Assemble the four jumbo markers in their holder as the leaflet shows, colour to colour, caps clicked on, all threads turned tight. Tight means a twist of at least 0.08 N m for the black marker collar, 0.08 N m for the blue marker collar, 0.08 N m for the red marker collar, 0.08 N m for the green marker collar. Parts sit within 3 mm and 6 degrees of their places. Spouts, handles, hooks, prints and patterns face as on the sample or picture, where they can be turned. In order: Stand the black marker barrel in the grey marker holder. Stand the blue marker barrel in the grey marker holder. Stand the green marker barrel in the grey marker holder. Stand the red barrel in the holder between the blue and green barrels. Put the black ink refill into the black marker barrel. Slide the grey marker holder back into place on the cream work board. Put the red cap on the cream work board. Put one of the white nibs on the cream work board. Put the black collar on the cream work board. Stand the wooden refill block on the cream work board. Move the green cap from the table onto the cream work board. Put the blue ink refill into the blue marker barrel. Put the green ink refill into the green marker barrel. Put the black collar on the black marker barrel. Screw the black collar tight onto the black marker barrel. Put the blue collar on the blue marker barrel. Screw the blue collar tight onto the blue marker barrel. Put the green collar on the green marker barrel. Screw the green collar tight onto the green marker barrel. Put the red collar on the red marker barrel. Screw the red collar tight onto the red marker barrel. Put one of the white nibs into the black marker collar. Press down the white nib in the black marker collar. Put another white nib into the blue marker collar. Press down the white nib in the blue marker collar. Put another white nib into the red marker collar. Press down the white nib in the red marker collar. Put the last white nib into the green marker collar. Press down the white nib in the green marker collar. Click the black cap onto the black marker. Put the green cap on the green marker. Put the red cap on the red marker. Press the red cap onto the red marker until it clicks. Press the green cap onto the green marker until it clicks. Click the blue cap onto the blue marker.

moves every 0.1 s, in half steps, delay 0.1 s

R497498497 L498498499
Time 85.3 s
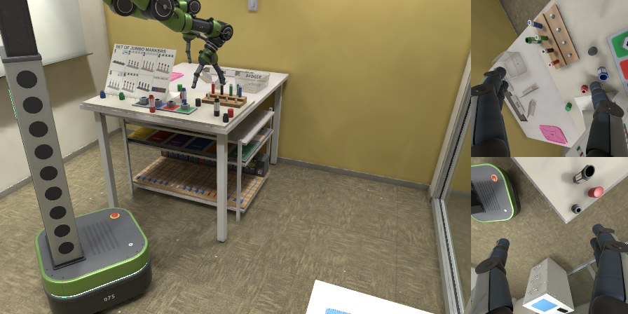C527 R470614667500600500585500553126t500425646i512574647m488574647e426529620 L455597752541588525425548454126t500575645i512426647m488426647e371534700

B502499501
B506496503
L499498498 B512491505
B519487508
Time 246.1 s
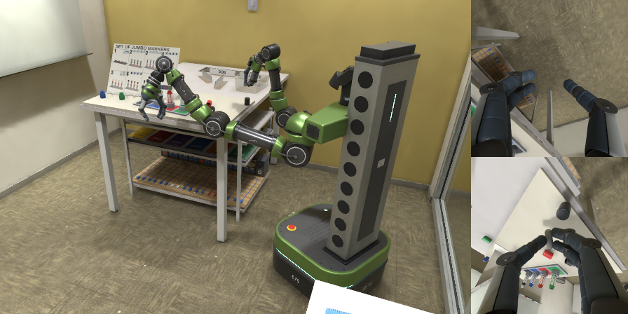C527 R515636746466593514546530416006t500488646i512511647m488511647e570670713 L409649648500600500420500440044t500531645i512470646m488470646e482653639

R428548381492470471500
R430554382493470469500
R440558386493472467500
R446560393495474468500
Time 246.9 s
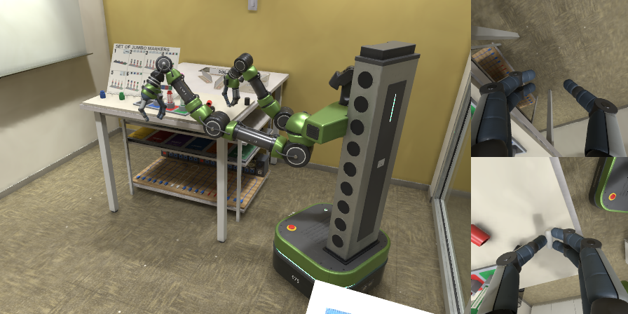C527 R494653711497600501575503434006t500488646i512511647m488511647e564664691 L409649648500600500420500440044t500531645i512470646m488470646e482653639

R500504492
hold
hold
hold
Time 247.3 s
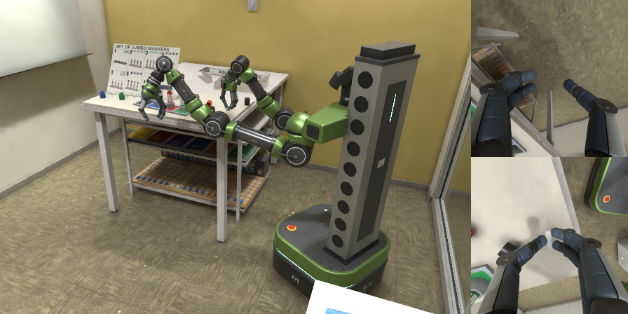C527 R493656708501600500577499436006t500488646i512511647m488511647e564663689 L409649648500600500420500440044t500531645i512470646m488470646e482653639

hold
hold
R504498501
hold
R504498501
R504498501
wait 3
R502514499
R502528499
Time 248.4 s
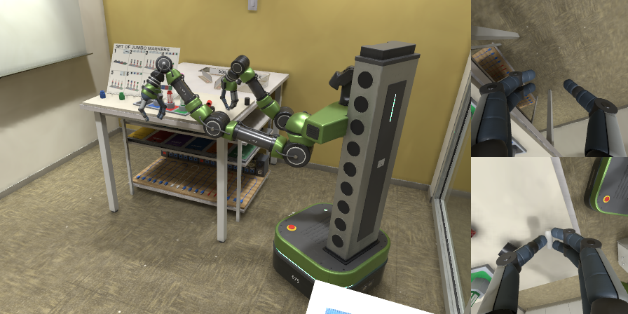C527 R493655708501600500577499436006t500488646i512511647m488511647e564663689 L409649648500600500420500440044t500531645i512470646m488470646e482653639

R502538499
R504534499
R504524499
hold
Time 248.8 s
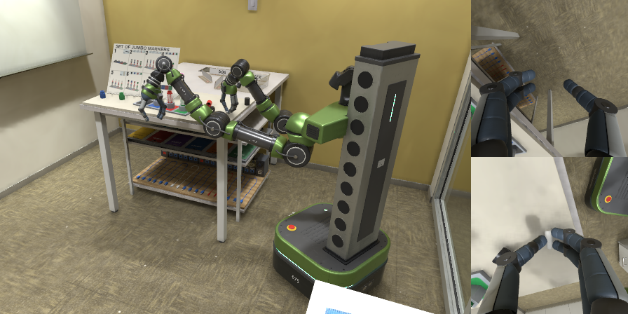C527 R493661708501600500577499436006t500488646i512511647m488511647e564669689 L409649648500600500420500440044t500531645i512470646m488470646e482653639

hold
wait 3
Rt500503499i500497499m500497499
Rt500499500i500499500m500499500
Rt500498500i500502500m500502500
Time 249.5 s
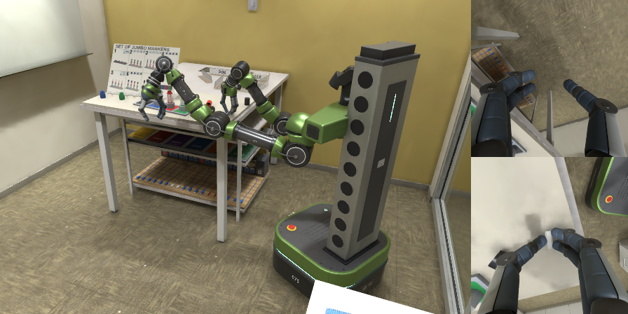C527 R493662708500600500577500436007t500487646i512511647m488511647e564670689 L409649648500600500420500440044t500531645i512470646m488470646e482653639

Rt500497500i500503500m500503500
Rt500496500i500504500m500505500
Rt500493500i500507500m500507500
Rt500493500
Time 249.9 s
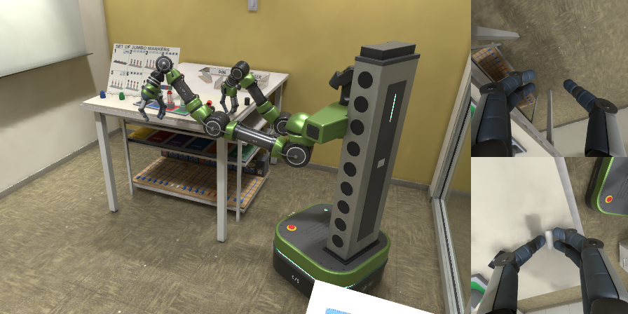C527 R493662708501600500577499436013t500484646i512514647m488514647e564670689 L409649648500600500420500440044t500531645i512470646m488470646e482653639

Rt500494500i500504500m500503500
Rt500496500
hold
hold
hold
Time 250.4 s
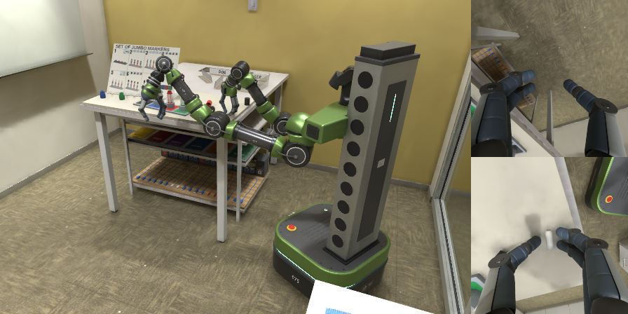C527 R493662708501600500577499436024t500478645i512518647m488518647e564670689 L409649648500600500420500440044t500531645i512470646m488470646e482653639

R502496499t500501500
R502488499
R502474499t500502500
R502460499t500502500
R504454501
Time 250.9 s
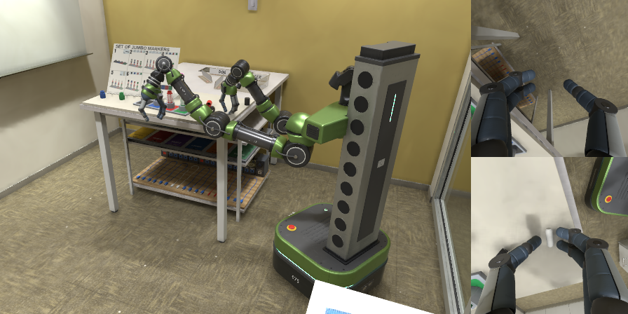C527 R493660708501600500577499436023t500479645i512519647m488518647e564669689 L409649648500600500420500440044t500531645i512470646m488470646e482653639

R504454501
R504466501
R502478499
hold
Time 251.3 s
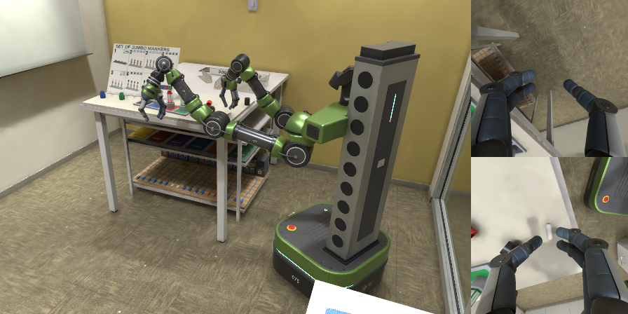C527 R493654708501600500577499436021t500480645i512519647m488518647e564662689 L409649648500600500420500440044t500531645i512470646m488470646e482653639

hold
hold
hold
R509496471501494510500t500499500i500501500m500502500
R515494440501488520500
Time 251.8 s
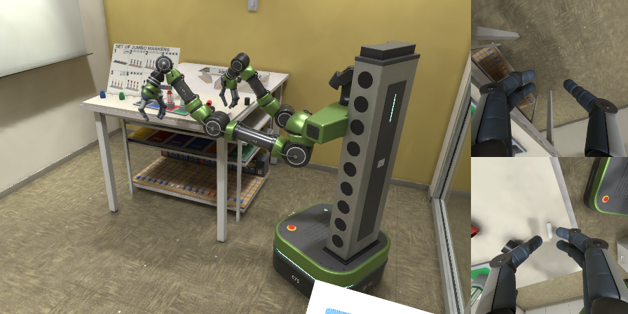C527 R493653708501600500577499436021t500480645i512519647m488518647e564660689 L409649648500600500420500440044t500531645i512470646m488470646e482653639

R522494405503482532500
R529496386502480539500
R535498372500476546500
R541500364497476551500
